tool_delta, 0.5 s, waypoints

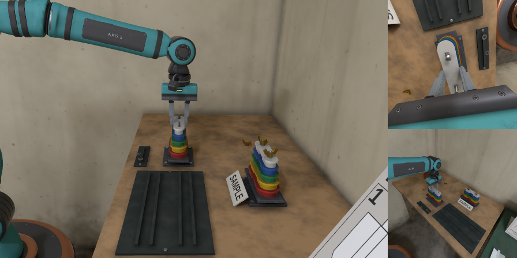R -38 336 1040, 0 100 0, -100 0 -4, 34. Camera 465, 1 33 94, 100 -3 0

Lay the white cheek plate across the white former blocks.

R500500501500500500515
